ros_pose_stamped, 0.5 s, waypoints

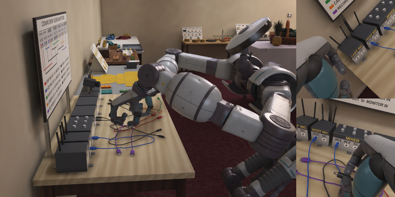R 704 -21 116, 14 36 -92, 99 -7 12, 0, tips 25 43 133, 27 67 135, 9 56 79. L 783 381 232, 0 0 -100, -93 37 0, 6, tips 24 -39 133, 26 -77 135, 9 -54 93. Base. Camera 791 1507 702, -8 -95 -30, -100 9 0
right_pose: {position: {x: 0.7042, y: -0.0215, z: 0.1163}, orientation: {x: -0.709, y: -0.678, z: -0.177, w: 0.085}}
right_gripper: {position: 0.0000}
right_thumb: {thumb_x: 0.0253, thumb_y: 0.0431, thumb_z: 0.1329}
right_index: {index_x: 0.0275, index_y: 0.0672, index_z: 0.1354}
right_middle: {middle_x: 0.0088, middle_y: 0.0557, middle_z: 0.0789}
left_pose: {position: {x: 0.7833, y: 0.3806, z: 0.2324}, orientation: {x: -0.561, y: 0.828, z: 0.000, w: 0.000}}
left_gripper: {position: 0.0056}
left_thumb: {thumb_x: 0.0245, thumb_y: -0.0395, thumb_z: 0.1331}
left_index: {index_x: 0.0264, index_y: -0.0767, index_z: 0.1350}
left_middle: {middle_x: 0.0088, middle_y: -0.0543, middle_z: 0.0926}
base: {forward: 0.0000, left: 0.0000, turn_left: 0.000}

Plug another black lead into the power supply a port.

right_pose: {position: {x: 0.7454, y: -0.0559, z: 0.1147}, orientation: {x: -0.820, y: -0.532, z: -0.209, w: 0.023}}
right_thumb: {thumb_x: 0.0272, thumb_y: 0.0618, thumb_z: 0.1230}
right_index: {index_x: 0.0315, index_y: 0.0494, index_z: 0.1242}
right_middle: {middle_x: 0.0088, middle_y: 0.0558, middle_z: 0.0789}
left_pose: {position: {x: 0.7834, y: 0.3808, z: 0.2319}, orientation: {x: -0.561, y: 0.828, z: 0.000, w: 0.000}}
left_gripper: {position: 0.0055}
left_thumb: {thumb_x: 0.0237, thumb_y: -0.0387, thumb_z: 0.1331}
left_index: {index_x: 0.0264, index_y: -0.0766, index_z: 0.1350}
left_middle: {middle_x: 0.0088, middle_y: -0.0544, middle_z: 0.0928}
